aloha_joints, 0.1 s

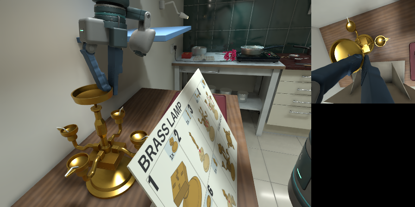R joints -23 34 83 10 57 -148, 609 283 266, 5 18 -98, -24 -95 -19, 5. Torso joints 253. Base. Camera 300 524 412, 53 -72 -45, -82 -57 -5
[-0.397, 0.586, 1.449, 0.181, 0.995, -2.590, 0.05, 0.253, 0.000, 0.000, 0.000]

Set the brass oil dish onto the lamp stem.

[-0.392, 0.598, 1.455, 0.193, 0.977, -2.603, 0.00, 0.253, 0.000, 0.000, 0.000]
